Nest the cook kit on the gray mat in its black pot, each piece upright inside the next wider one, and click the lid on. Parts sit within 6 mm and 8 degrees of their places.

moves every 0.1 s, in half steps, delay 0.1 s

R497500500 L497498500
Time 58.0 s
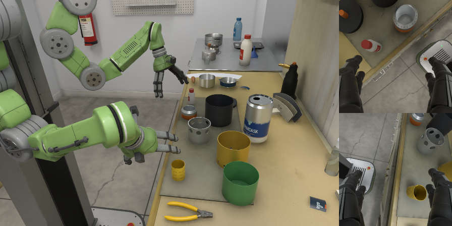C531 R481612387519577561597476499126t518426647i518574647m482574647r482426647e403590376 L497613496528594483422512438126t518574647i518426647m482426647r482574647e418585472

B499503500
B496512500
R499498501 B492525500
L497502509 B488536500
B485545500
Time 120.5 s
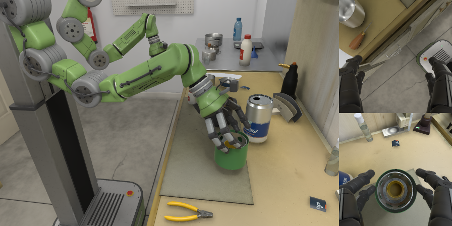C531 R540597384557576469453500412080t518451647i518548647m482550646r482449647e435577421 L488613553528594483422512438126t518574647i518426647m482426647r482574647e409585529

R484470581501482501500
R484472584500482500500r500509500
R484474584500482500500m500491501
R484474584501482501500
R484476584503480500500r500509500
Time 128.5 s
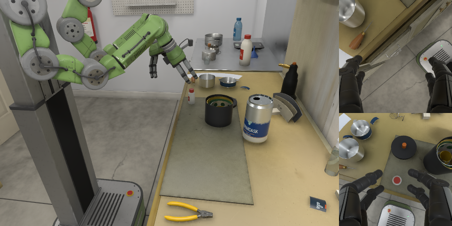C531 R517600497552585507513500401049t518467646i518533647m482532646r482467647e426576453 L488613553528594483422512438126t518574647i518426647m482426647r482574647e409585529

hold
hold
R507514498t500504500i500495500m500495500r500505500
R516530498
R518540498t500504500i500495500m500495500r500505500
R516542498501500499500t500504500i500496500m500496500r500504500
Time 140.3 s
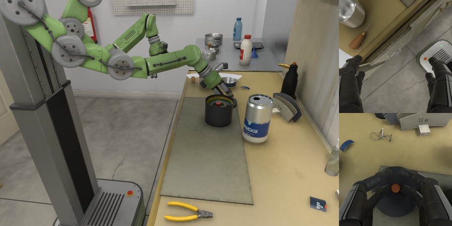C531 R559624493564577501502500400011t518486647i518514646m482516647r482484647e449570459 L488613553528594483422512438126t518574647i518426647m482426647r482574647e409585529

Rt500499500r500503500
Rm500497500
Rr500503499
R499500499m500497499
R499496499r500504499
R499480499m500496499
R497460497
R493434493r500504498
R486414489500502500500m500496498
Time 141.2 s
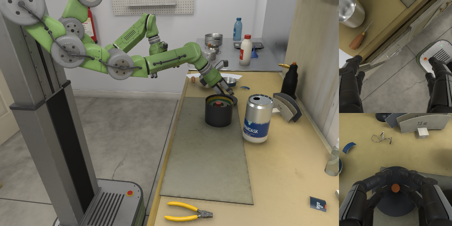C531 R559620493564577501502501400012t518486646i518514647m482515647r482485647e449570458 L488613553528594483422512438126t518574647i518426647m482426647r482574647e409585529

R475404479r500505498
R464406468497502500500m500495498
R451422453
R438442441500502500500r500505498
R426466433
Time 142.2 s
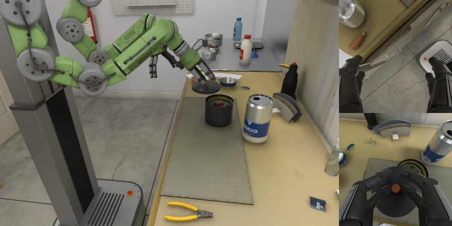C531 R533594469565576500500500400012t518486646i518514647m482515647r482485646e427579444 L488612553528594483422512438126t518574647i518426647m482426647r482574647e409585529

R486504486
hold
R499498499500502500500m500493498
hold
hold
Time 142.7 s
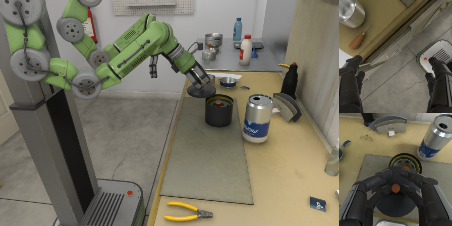C531 R529595465564577499499500400012t518486646i518514647m482515647r482485646e423580442 L488613553528594483422512438126t518574647i518426647m482426647r482574647e409585529

R515498490500500503500
R538500481500500506500r500507498
R550502476502500507500
R554504472502500507500m500493497
R553508473500500506500
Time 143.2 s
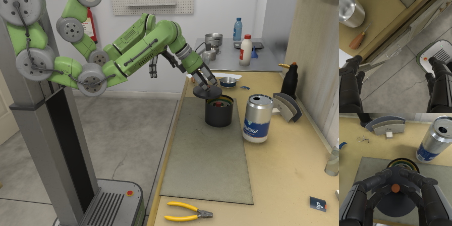C531 R536595462561579499499500400012t518486646i518514647m482515647r482485647e430577443 L488613553528594483422512438126t518574647i518426647m482426647r482574647e409585529

R543512478500498506500m500492497
R526514484
R510516493r500508498
R500516497
R496512499
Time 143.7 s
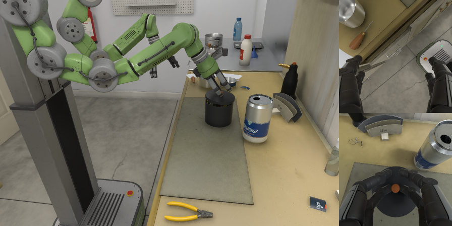C531 R547600457558582500499500400012t518486646i518514647m482514647r482485647e439574442 L488613553528594483422512438126t518574647i518426647m482426647r482574647e409585529

R493508499
R493504499500500497500
R493502499501500493500r500508497
R493504499500500492500
R494504500500500492500r500509497
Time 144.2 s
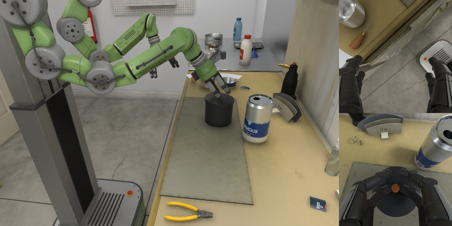C531 R546602457560580500499500400012t518486646i518514647m482514647r482485647e437576442 L488613553528594483422512438126t518574647i518426647m482426647r482574647e409585529

R497504500500500492500
hold
Rm500491497r500509496
hold
hold
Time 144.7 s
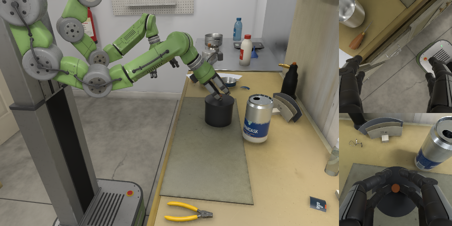C531 R546603457564577500499500400012t518486646i518514647m482515647r482486647e434578441 L488613553528594483422512438126t518574647i518426647m482426647r482574647e409585529

hold
R496502499t500499500i500501500m500493498r500507497
R496508499
R497514500t500499500r500506497
R497520500i500501500
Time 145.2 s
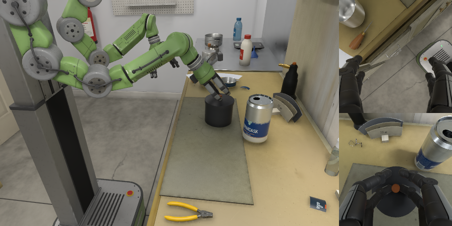C531 R546603457564577500499500400014t518485647i518515647m482515647r482486646e434579441 L488613553528594483422512438126t518574647i518426647m482426647r482574647e409585529

R497528500m500494498
R497534500
R497534500r500506498
R497532500m500494499
R496522499
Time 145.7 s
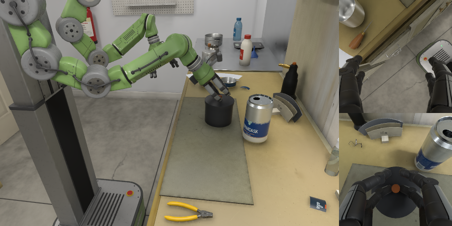C531 R546604457565576499499500400015t518485647i518516647m482515645r482485645e433579441 L488612553529594483422512438126t518574647i518426647m482426647r482574647e409585529

R496512499r500505499
R496504499
R496496499m500495500
R497492500r500505500
R497488500
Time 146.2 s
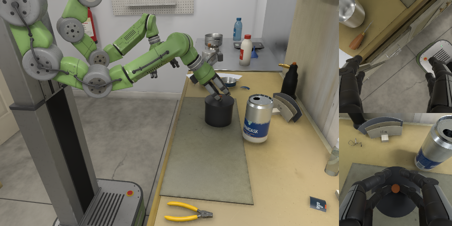C531 R546603457564577499499500400015t518485647i518516647m482515646r482485646e434579441 L488613553528594483422512438126t518574647i518426647m482426647r482574647e409585529

R497484500r500505499
R497486500
Rm500495498
Rr500504498
hold
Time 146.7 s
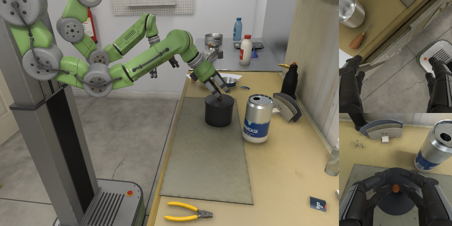C531 R546601457564577500499500400015t518485647i518516647m482515647r482486647e434578441 L488613553528594483422512438126t518574647i518426647m482426647r482574647e409585529

Rm500496498
Rr500502499
Rm500497498
hold
Rr500501499
R496500499
Rr500501500
Rm500498499r500501500
Rr500501500
R494494500t500494500i500506500m500505500r500494500
R489482500t500488500i500511500m500512500r500487500
R479468499t500486500i500514500m500518500r500483500
R462458500m500513501r500488500
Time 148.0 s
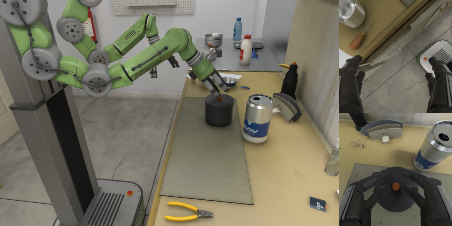C531 R544599457564577500499500400030t518477647i518522647m482521646r482478646e434578441 L488613553528594483422512438126t518574647i518426647m482426647r482574647e409585529

R450458500m500507501
R448462500
R450468500
R459472500
R470478499
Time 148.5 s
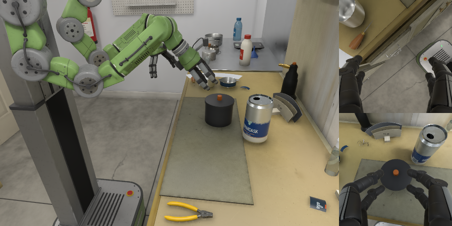C531 R531589458564577500499500400045t518470647i518530647m482531647r482469646e426578441 L488612553528594483422512438126t518574647i518426647m482426647r482574647e409585529

R480486500
R487490499
hold
hold
hold
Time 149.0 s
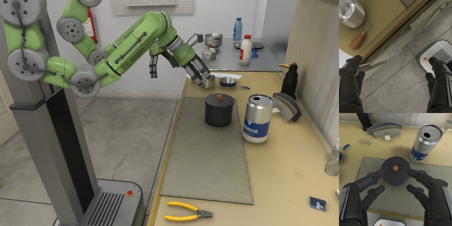C531 R528586458564577500499500400045t518470647i518530647m482531647r482469646e424578440 L488613553528594483422512438126t518574647i518426647m482426647r482574647e409585529

hold
hold
R499498499
hold
hold
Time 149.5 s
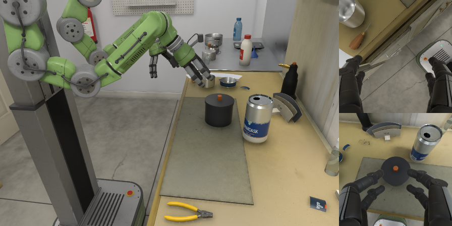C531 R528586457564577500499500400045t518470647i518530647m482531647r482469646e424578440 L488613553528594483422512438126t518574647i518426647m482426647r482574647e409585529

hold
hold
hold
hold
hold
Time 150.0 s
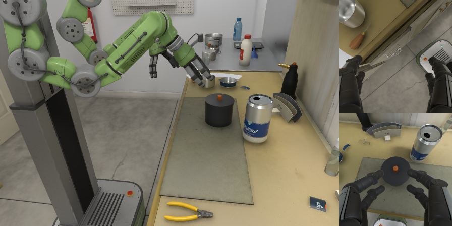C531 R528586457564577500499500400045t518470647i518530647m482531647r482469646e424578440 L488613553528594483422512438126t518574647i518426647m482426647r482574647e409585529

done
